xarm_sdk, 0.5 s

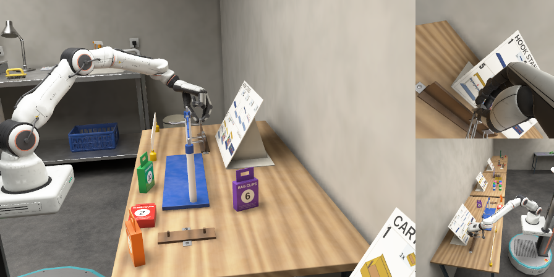R 726 410 116, 14 -29 -95, 99 -1 15, 6, tips 22 53 176, 35 80 178, 10 81 178, -14 58 83, -30 58 75. Base. Camera 607 -1439 616, 8 95 -31, 99 -10 -5
arm.set_servo_cartesian([726.1, 410.3, 116.5, 171.1, 16.7, 87.1])
arm.set_gripper_position(37)
arm.move_thumb(21.8, 53.1, 175.7)
arm.move_index(34.7, 79.6, 178.1)
arm.move_middle(10.1, 81.0, 177.8)
arm.move_ring(-13.8, 58.1, 83.0)
arm.move_little(-30.4, 57.8, 75.3)
base.move(0.0, 0.0, 0.0)

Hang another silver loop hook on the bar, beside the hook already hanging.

arm.set_servo_cartesian([703.3, 326.1, 202.0, 171.6, 16.8, 87.3])
arm.set_gripper_position(0)
arm.move_thumb(25.6, 86.3, 160.9)
arm.move_index(30.2, 60.9, 170.2)
arm.move_middle(8.0, 63.2, 169.1)
arm.move_ring(-14.3, 60.5, 79.1)
arm.move_little(-30.4, 58.9, 72.3)
